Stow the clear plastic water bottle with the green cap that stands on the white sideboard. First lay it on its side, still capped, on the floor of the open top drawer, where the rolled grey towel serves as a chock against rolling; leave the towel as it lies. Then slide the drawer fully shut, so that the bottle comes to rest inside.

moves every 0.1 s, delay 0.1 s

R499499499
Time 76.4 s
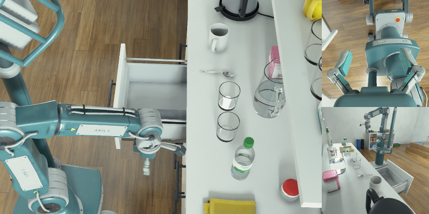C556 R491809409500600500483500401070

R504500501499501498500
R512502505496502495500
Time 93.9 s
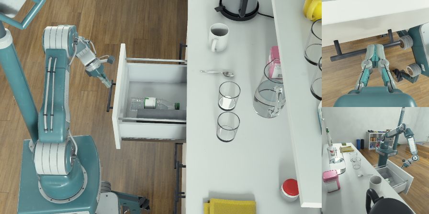C556 R447889543552579467479475406000

R534499497
R541499497
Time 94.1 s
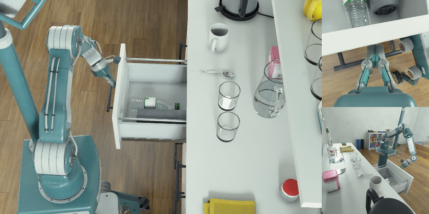C556 R453889543552579467479475406000

R551499496
R553499496
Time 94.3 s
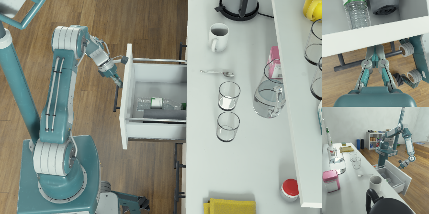C556 R463889543552579467479475406000

R554499496
R553499496
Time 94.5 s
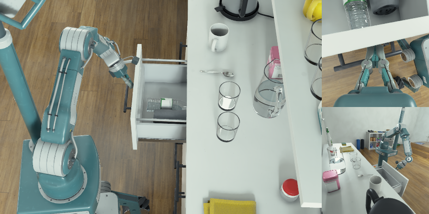C556 R473889542552579467479475406000

R554499496
R554499496
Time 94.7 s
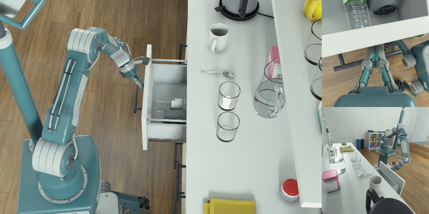C556 R484889542552579467479475406000

R554498496
R554498496
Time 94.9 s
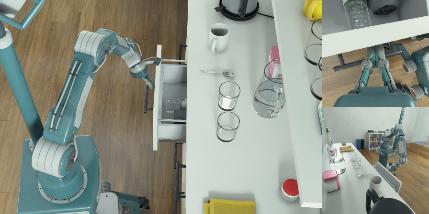C556 R495889541552579467479475406000

R554498496
R552498497
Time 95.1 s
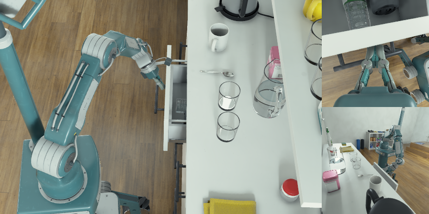C556 R506889541552579467479475406000

R548498497
R541498497
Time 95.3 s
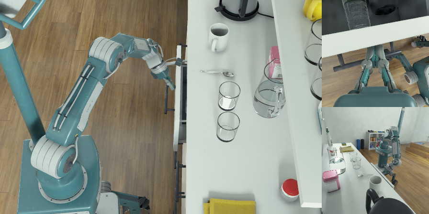C556 R516889541552579467479475406000

R533498497
R523498498
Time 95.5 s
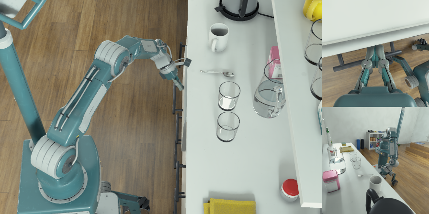C556 R523889540552579467479475406000

R516498498
R508498499
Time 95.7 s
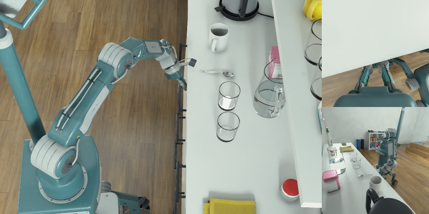C556 R525889540552579467479475406000

R507498499
hold
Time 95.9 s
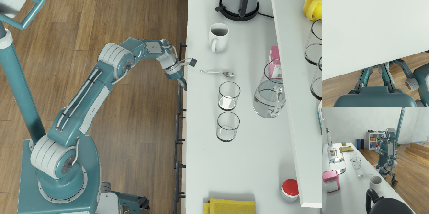C556 R525889540551579467479474406000

hold
R493496499500500499540
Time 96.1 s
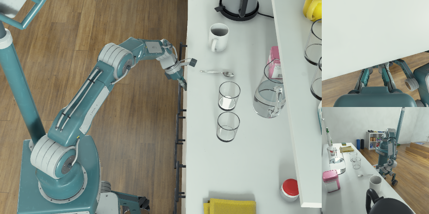C556 R525889540551579467479474406000

R479494500500500498540
R465490501500500499540
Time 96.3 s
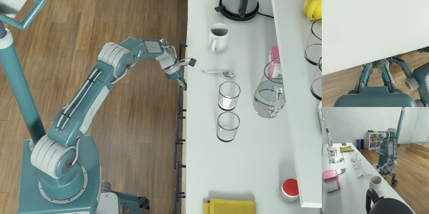C556 R522888540552579467479475406005

R459485501501500500540
R459480501501501500540
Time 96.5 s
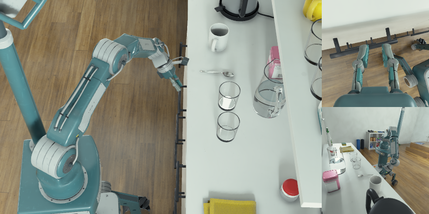C556 R513885540552579468479475405040

R461477501500501500531
R467479500
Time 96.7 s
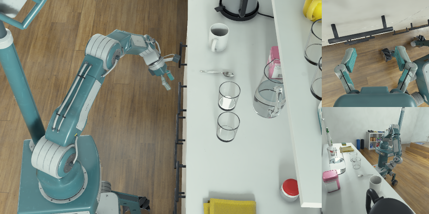C556 R505881541552579467478475406070

R474482500
R485489499
